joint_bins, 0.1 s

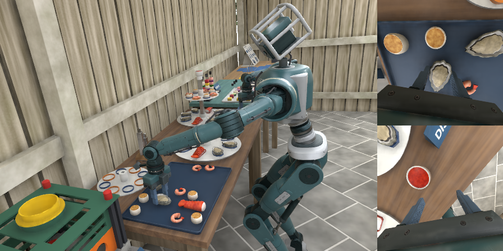R joints 83 99 -92 135 -94 83 -100, 276 -377 869, 1 2 -100, -70 -71 -2, 78. L joints 96 72 -118 69 -80 70 -20, 444 563 807, 1 -1 -100, -25 -97 1, 48. Torso joints 335. Base. Camera -68 1366 1446, 38 -86 -35, -92 -37 -10

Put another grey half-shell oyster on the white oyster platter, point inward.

128 128 128 128 128 128 128 181 132 130 130 130 126 133 129 103 128 128 128 128
